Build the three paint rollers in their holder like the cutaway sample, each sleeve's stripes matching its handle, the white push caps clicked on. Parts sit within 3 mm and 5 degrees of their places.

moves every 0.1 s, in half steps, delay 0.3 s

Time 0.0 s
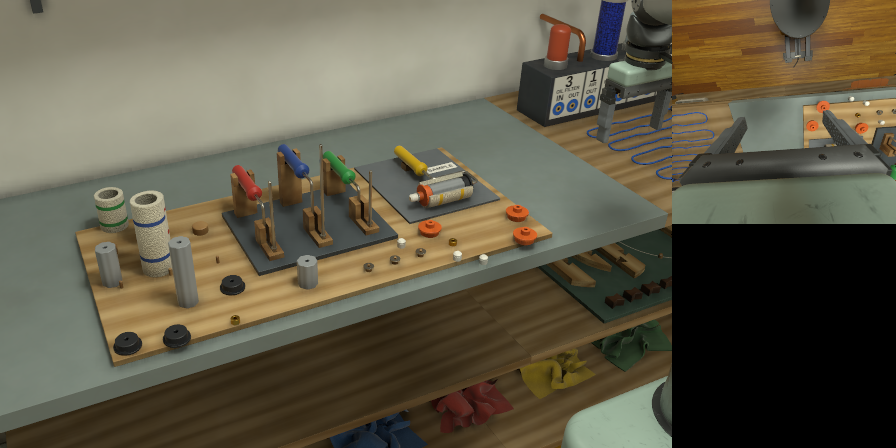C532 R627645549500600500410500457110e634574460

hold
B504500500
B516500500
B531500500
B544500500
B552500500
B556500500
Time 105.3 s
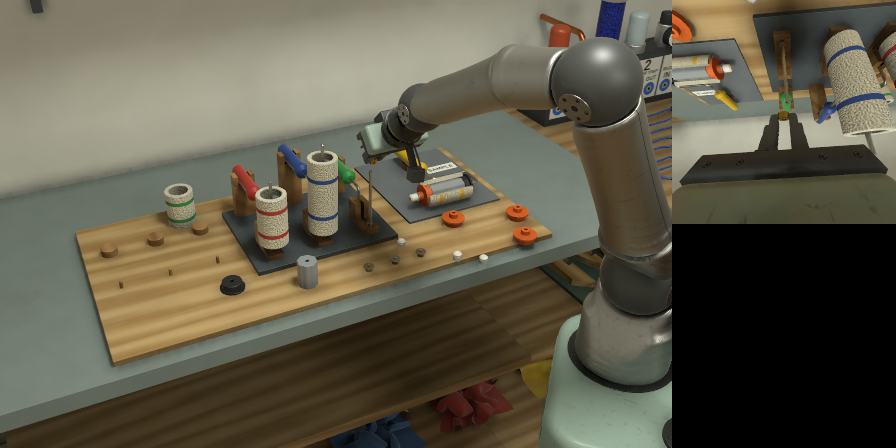C532 R514663560469570564410500456015e575583453

hold
hold
R500504500
R500508500
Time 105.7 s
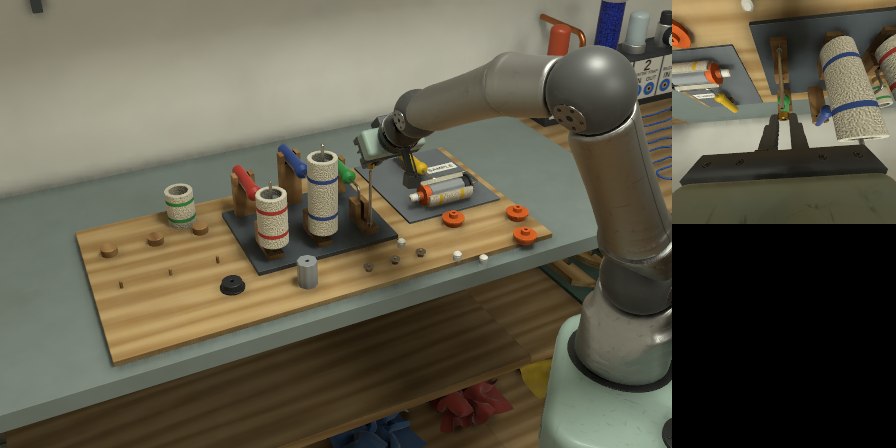C532 R513664559469570564410500457015e574584451

R500510500
R500512500
R500512500
R500510500
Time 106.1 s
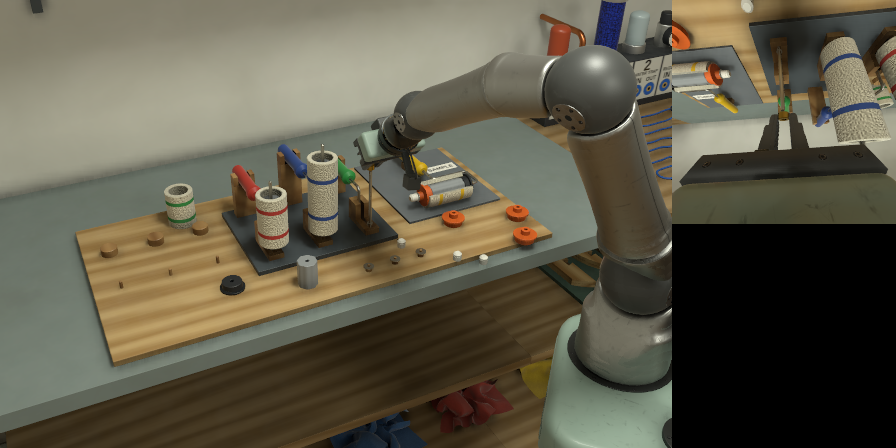C532 R513665559469570564410500457015e573584452

hold
hold
hold
R502516500
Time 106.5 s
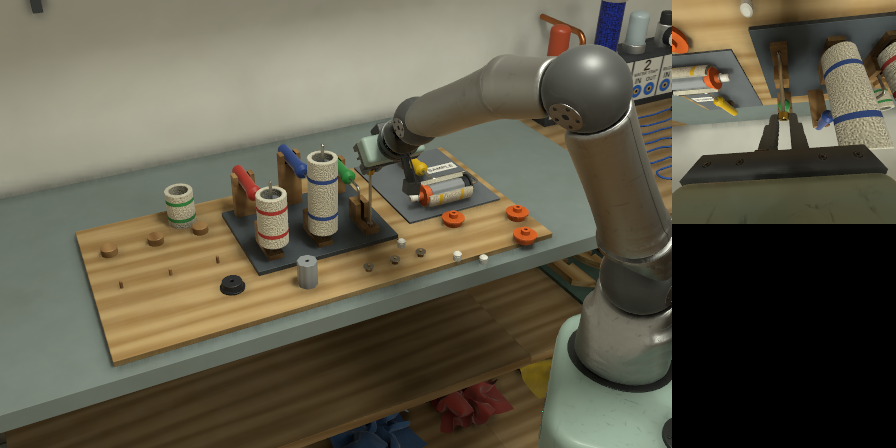C532 R513667559469570564410500457015e573584453

R502534500
R500548500
R500558500
R500564500
R500564500
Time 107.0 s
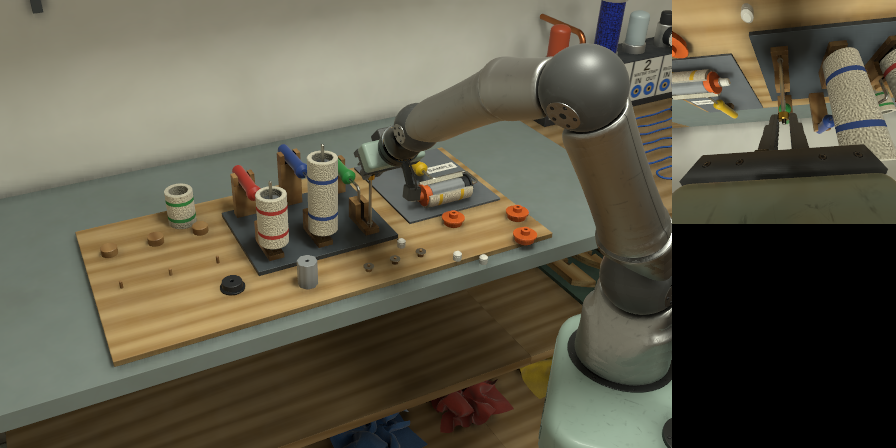C532 R513671559469570564410500457015e572584454

R500562500
R500556500
R502542498
R502526498
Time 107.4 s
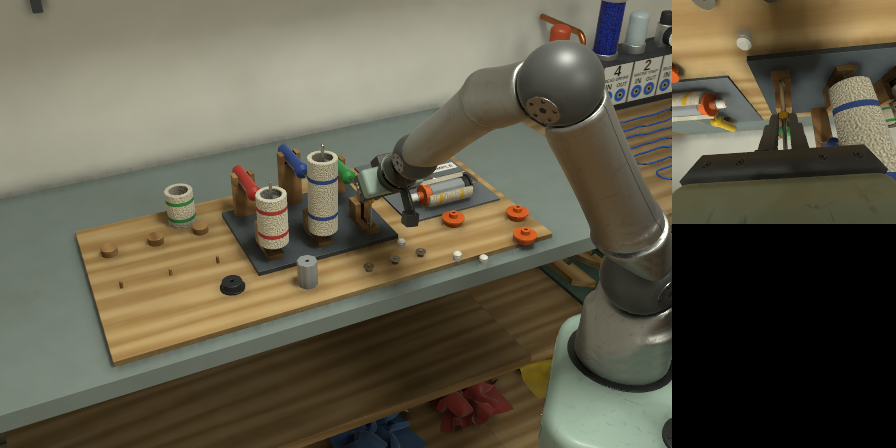C532 R513684559469570564410500457015e566586461

hold
R500502500
hold
hold
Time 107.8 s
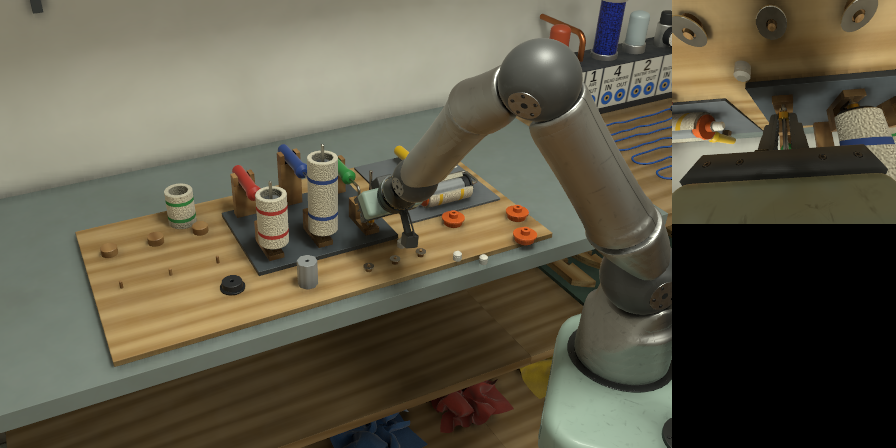C532 R513694559469570564410500457015e562587467

R498500502
hold
R498500502
R500498502500500500517
hold
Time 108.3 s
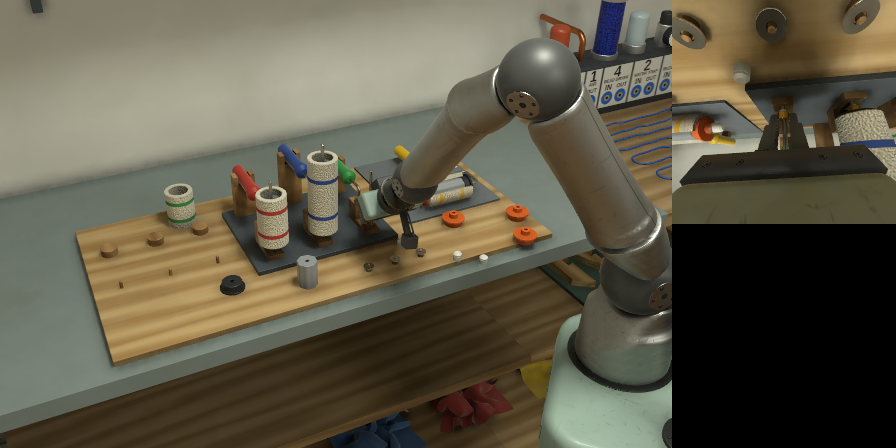C532 R513694559469570564410500457015e562587468

R500500500
hold
R500500498
R505490491
R509478479
R513466464
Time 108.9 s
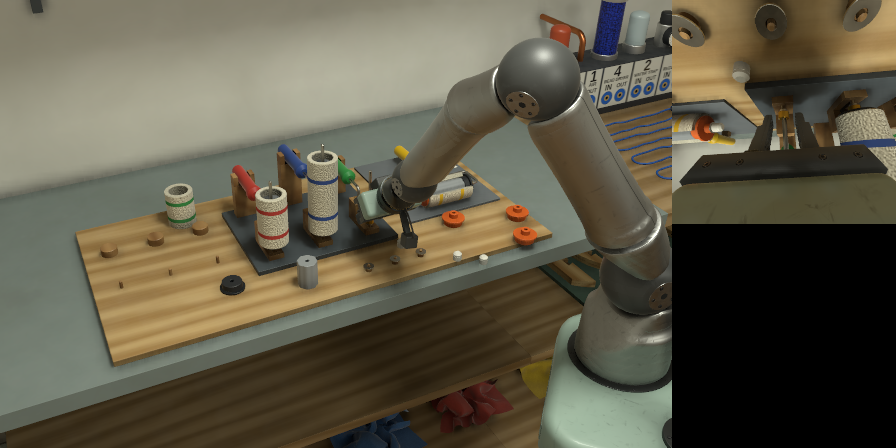C532 R513694560469570564410500457032e562587468

R512462452500498500500
R488466439498496498500
R461472433498494498521
R436480432498490498500
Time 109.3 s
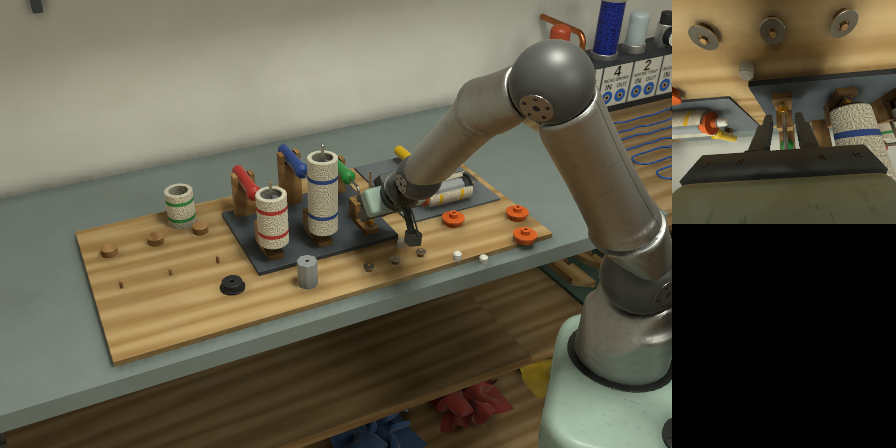C532 R515690555469570564410500457032e566586461

R425484435496488497500
R417490440496486497500
R414494443496486497500
R412496447496486497500
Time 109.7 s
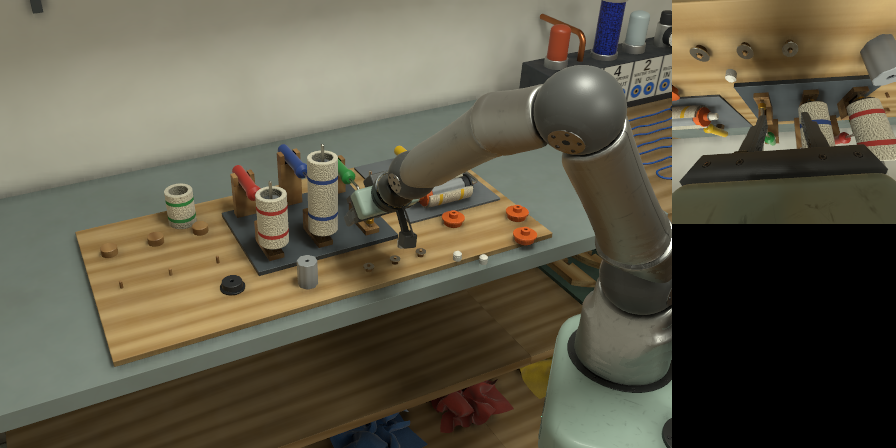C532 R508683541466572561412500452053e569589445

R410498449496484497500
R411502451494484497500
R407506456494486497500
R406512458496486497500
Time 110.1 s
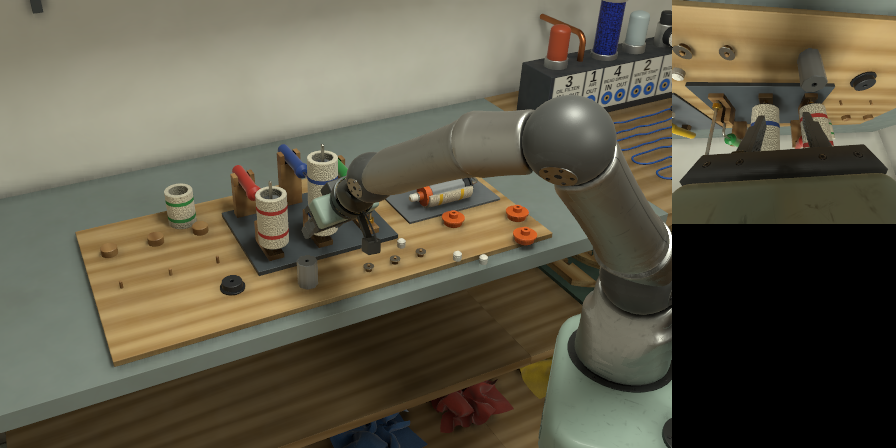C532 R488681529463575555418501443053e565594438

R406520464496486497500
R412530475496488499500e445544513
R421538486498490498500e446546515
R447536497
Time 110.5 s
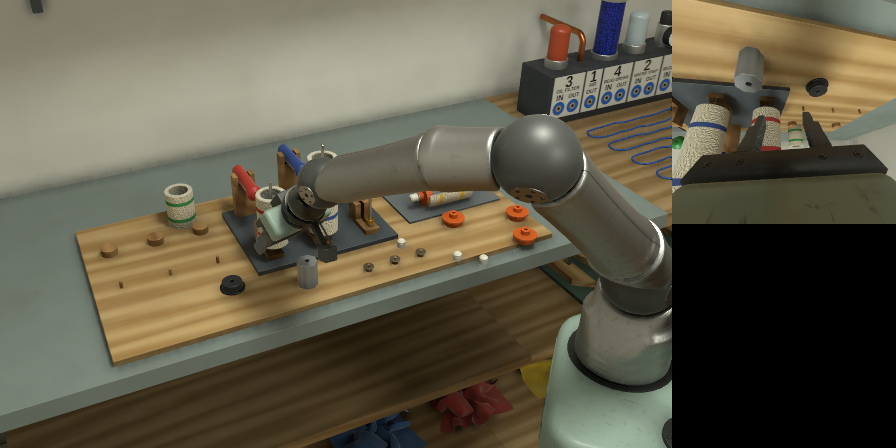C532 R468683519459578547424501435053e556600439

R473528508498496500500
R489514508
hold
hold
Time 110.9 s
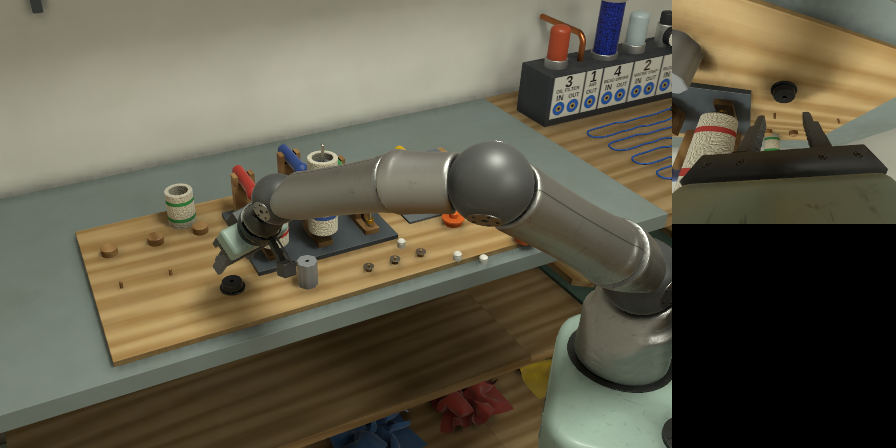C532 R451690515458580543429501430053e545610442

hold
R502512500
R502524500
R500534502
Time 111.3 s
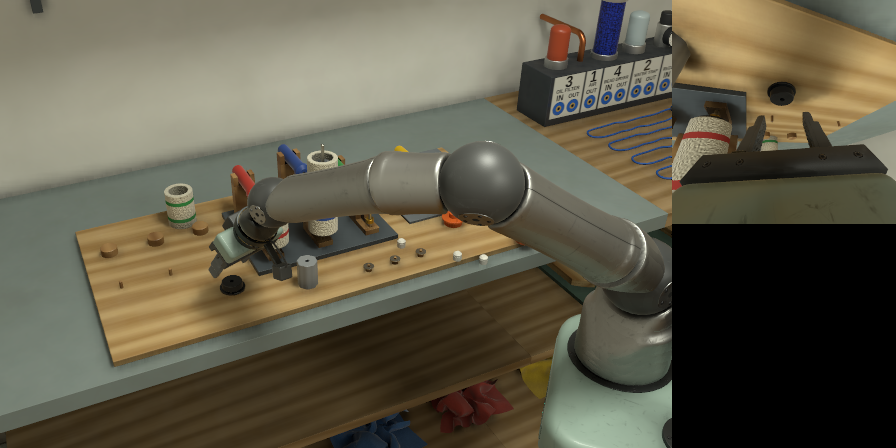C532 R450692516457580542430500429053e544610444

R500536502
R500528500
R500518500
hold
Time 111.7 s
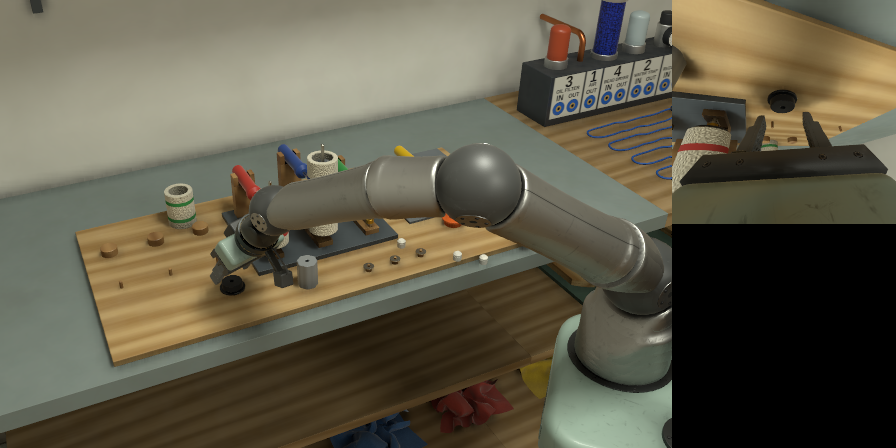C532 R450697516457580542430500429053e542612444

hold
R500500498500500500474
hold
R500500500
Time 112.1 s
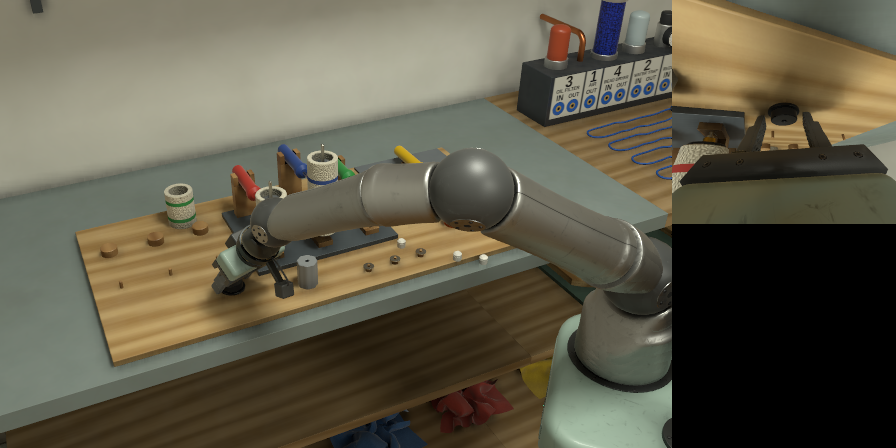C532 R450701517457580542430500429053e541613445

hold
R500498500
R500488500
R502474500
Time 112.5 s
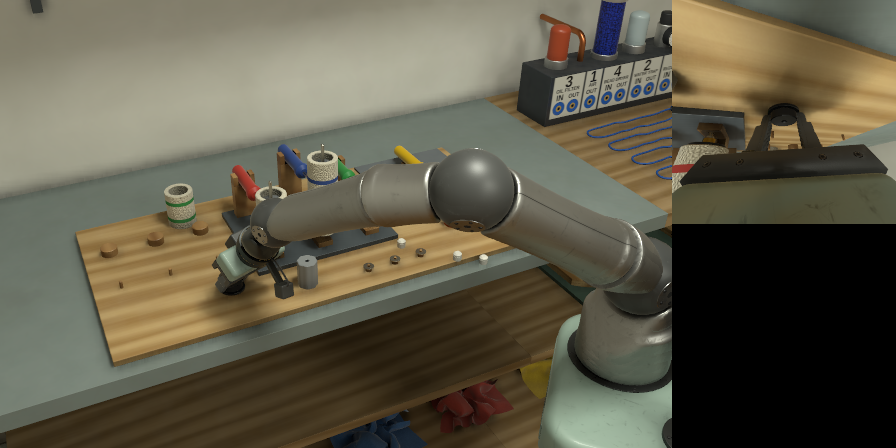C532 R450701517457580542430500429036e541613445

R515460494500502500500
R531452490500506500500
R554442493500510500500
R573438504502512500500
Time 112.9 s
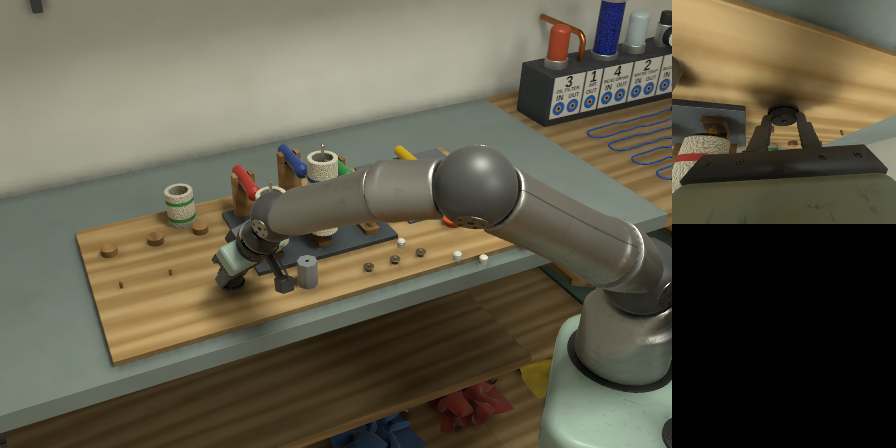C532 R451697516457580542430500429036e542612445

R583438515500514500500e559462472
R584442523500516500500
R583444529500518498500
R583444535502520498500
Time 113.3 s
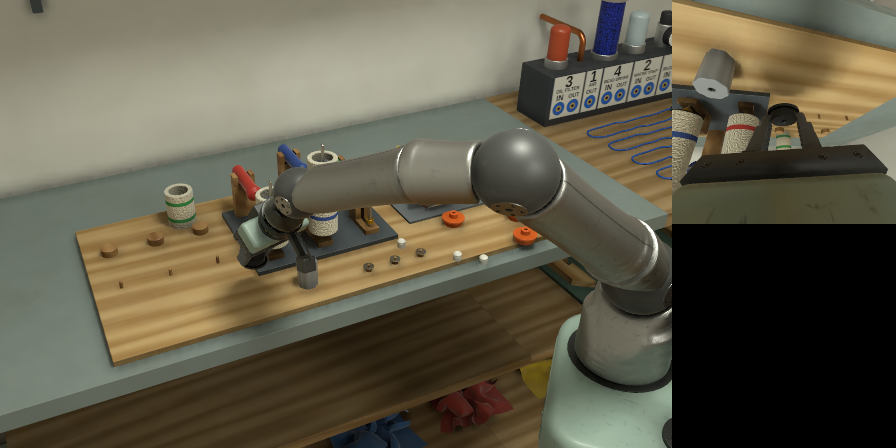C532 R464684516460580545425500434036e552604439

R584448539502520500500
R583450543500520500500
R581452550500520498500
R580456554502520498500
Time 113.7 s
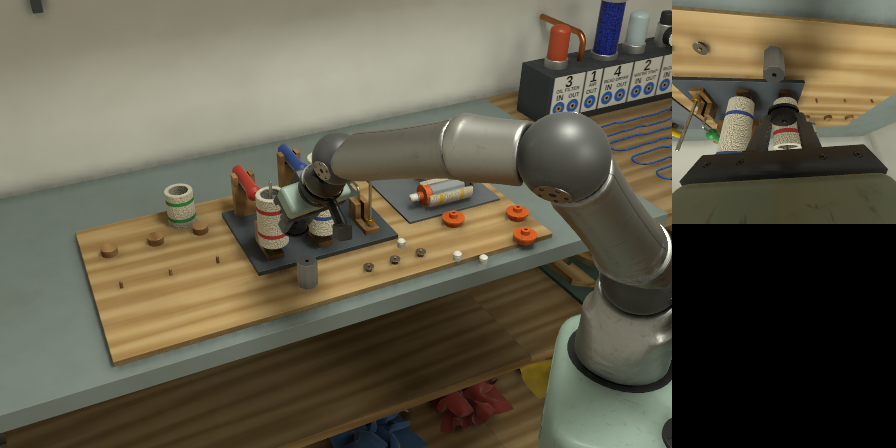C532 R482672522467580550417500445036e564597435

R578458558502520500500
R575464565500520500500
R566476574500518500500
R555490581500516498500e482492533
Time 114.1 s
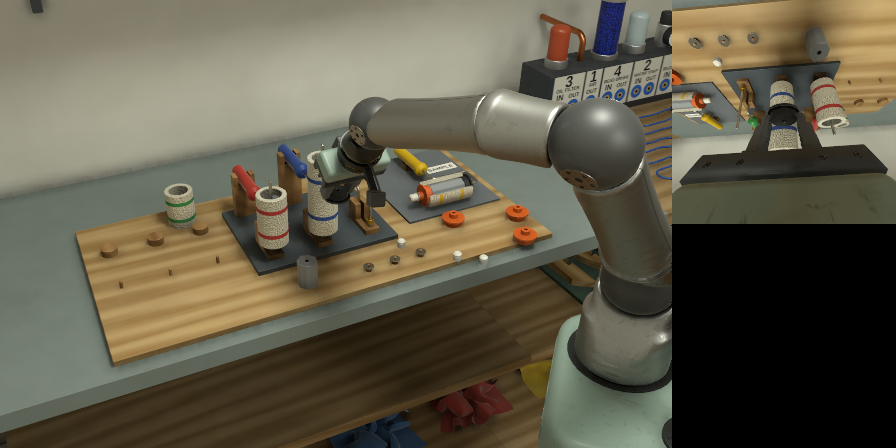C532 R500662533475580555409500458036e572593434

R533508582500512498500
R510522575502510500500
R495526555
R488522532500504500500
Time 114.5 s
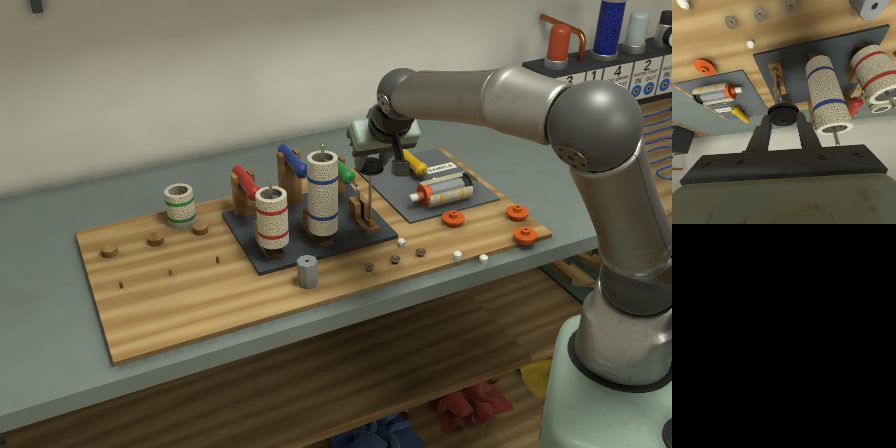C532 R514658549482580557405500470036e572590439

R492512513500502500500
hold
R500500500
hold
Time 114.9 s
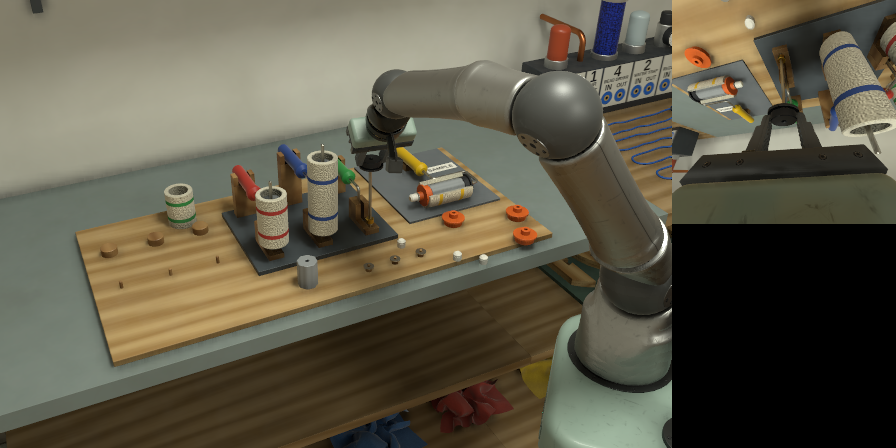C532 R513663559485580558403501474036e564591448

hold
R500504498
R499508496
R500510498
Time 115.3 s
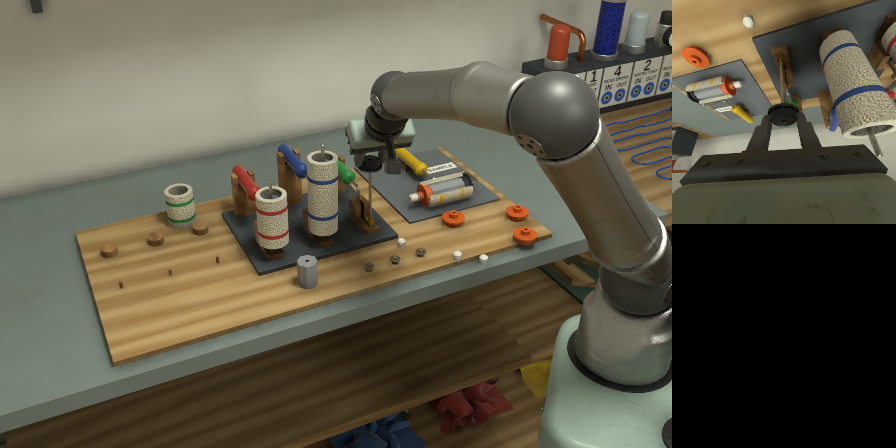C532 R513663560485580558403501474036e563591449

R500510500
R500510500
R500510500
hold
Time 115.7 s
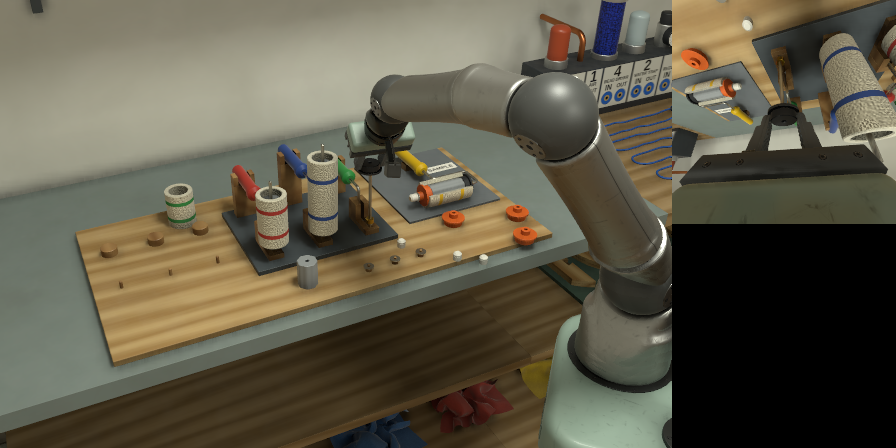C532 R513665559485580559403501474036e563591449

hold
hold
R502516500
R502530500
R500548500
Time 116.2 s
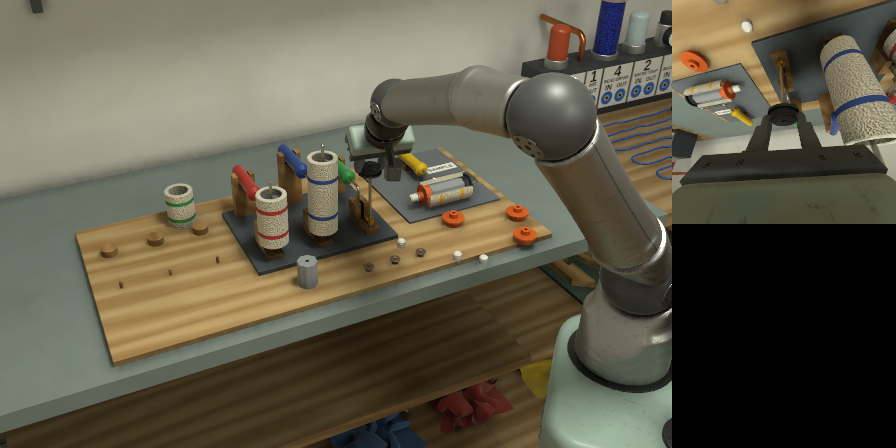C532 R513666559485580559403501474036e563591449

R500560500
R502568500
R502568500
R502568500
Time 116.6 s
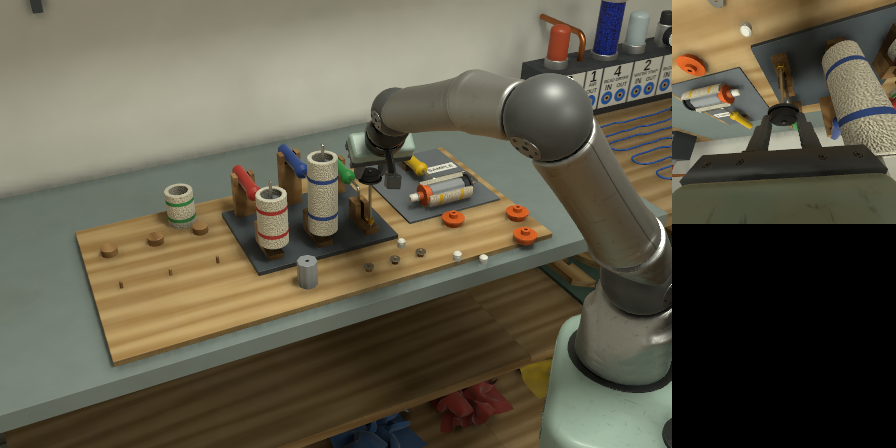C532 R513671559484579559403501474036e561592450

R502564498
R502552498
R500540500
R500530500
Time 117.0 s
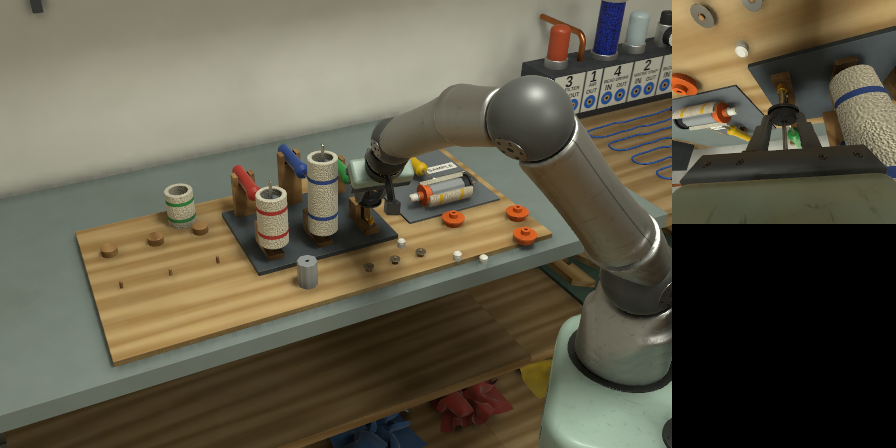C532 R513684559484579559404501474036e557594453

R502524500
R502520498
hold
hold
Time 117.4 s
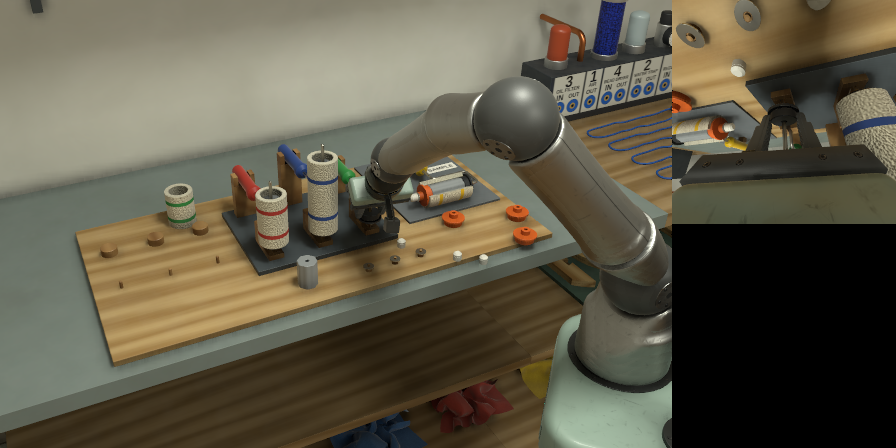C532 R513691559484579559403501474036e554595456

hold
R500510500
R500502500
hold
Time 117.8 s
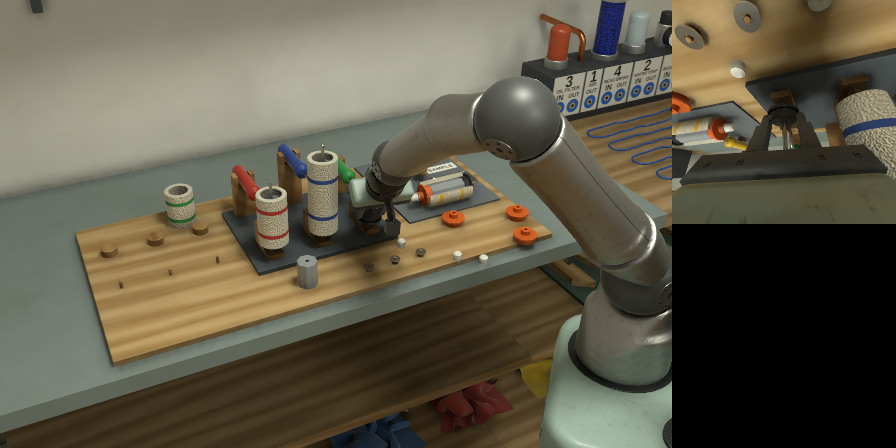C532 R513691559484578560404500474036e554595456

R502502500498500500517
hold
hold
hold
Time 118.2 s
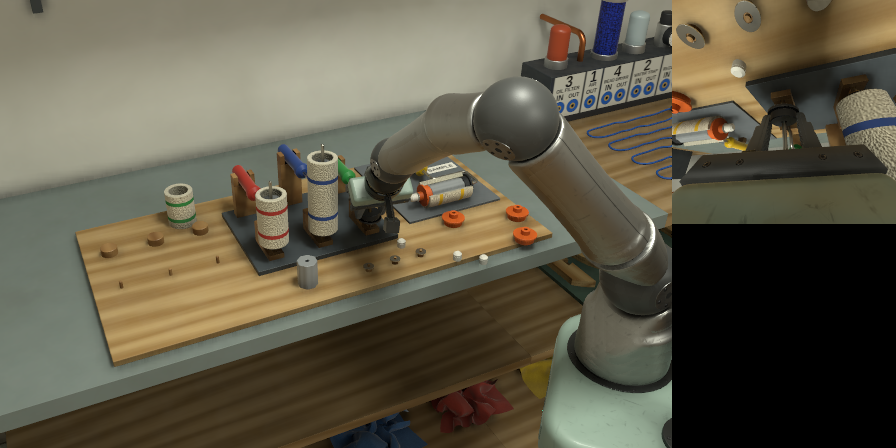C532 R513691559485579559404501474036e554595456

R500498498
R501488492
R504476483
R507456465496500499500
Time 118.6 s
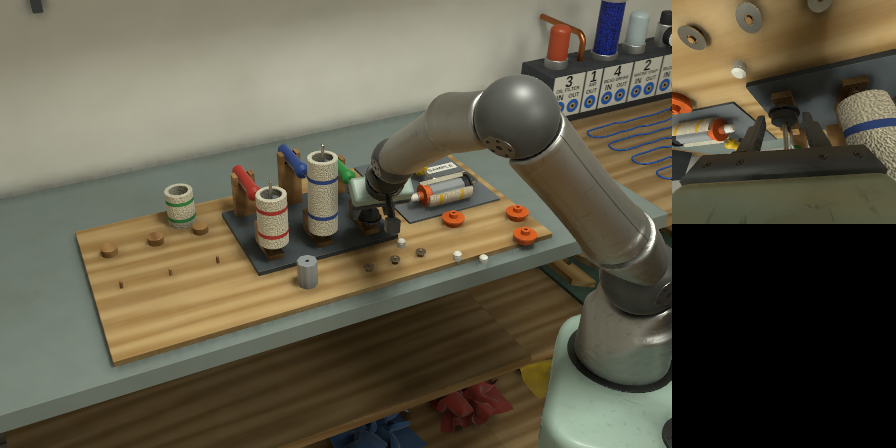C532 R514692559484580558404500474053e555595457

R506442451492498497500
R491440437483496494500e541486458
R477450431477494491503e531488476
R463466432472492490500e516490500
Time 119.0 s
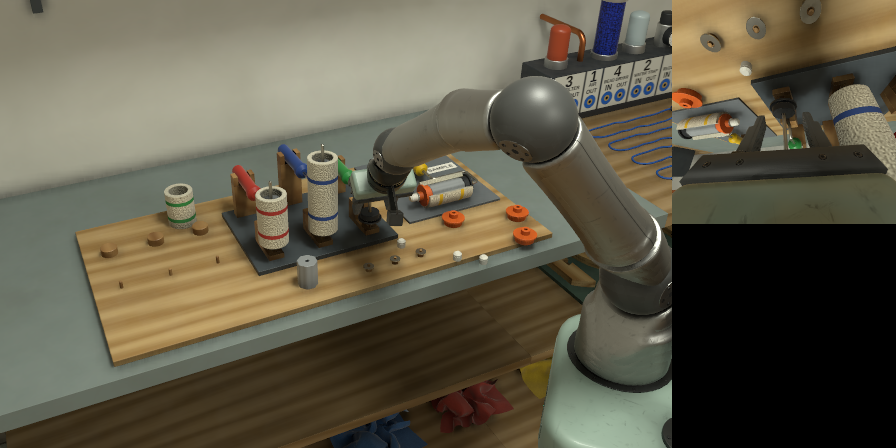C532 R515684554485581557404500473053e558593451

R453480436468490490500e498494516
R446494441468492490500e483502526
R444504443468492488500e470508532
R440512445468490488500e458516534
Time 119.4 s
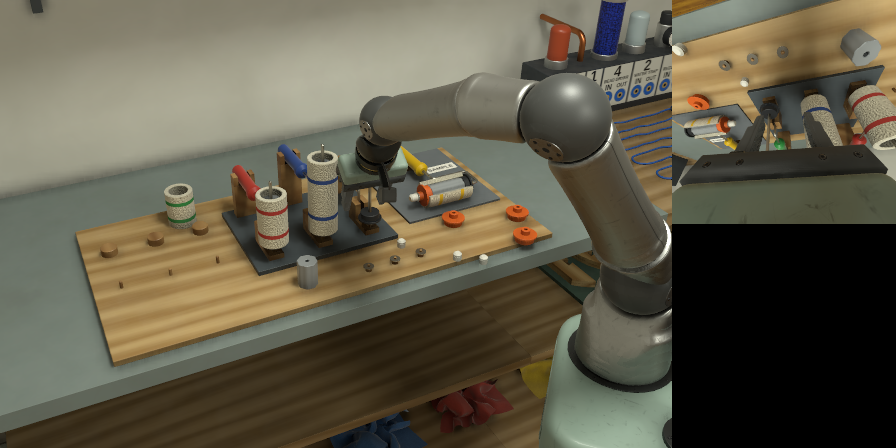C532 R509675539487591540405501468056e566590446

R436520446468490488500
R439532450472492488500
R444540457476494489500
R460540471483496494500
